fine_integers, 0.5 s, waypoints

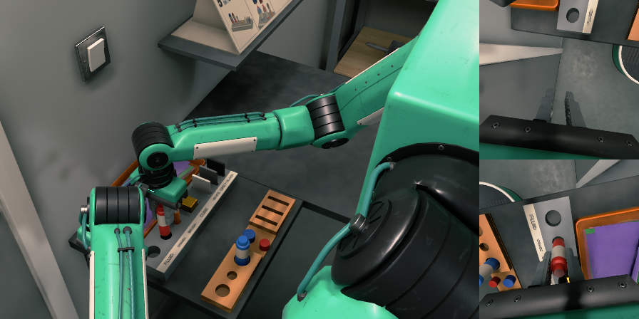R 568 -26 94, 0 -1 -100, 100 0 0, 23. L 535 178 175, 26 -1 -96, -96 1 -26, 20. Base. Camera 102 526 947, 33 -64 -69, -88 -47 2
56755,-2590,9448,22152,22184,-134,2285,53476,17789,17466,-20675,20992,-2888,2012,0,0,0

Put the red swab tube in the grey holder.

56635,-2593,8953,22147,22185,-131,40,53456,17809,17473,-20669,20988,-2879,2012,3,11,1
